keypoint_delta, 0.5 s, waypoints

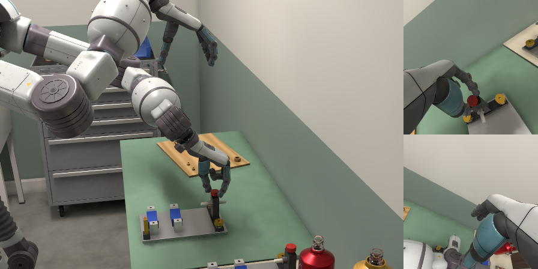R -51 370 1521, 0 100 0, 100 0 3, 119, tips 21 -14 152, 30 130 154, 6 130 155. L 28 776 1480, 1 100 0, -98 1 -18, 1, tips 3 -43 153, 41 -73 154, 9 -55 88. Camera 892, -1 37 93, 100 2 0

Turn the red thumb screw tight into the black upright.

R499499501501500500501499500 L500499499492500502509500505t519504500i483496500m500500500
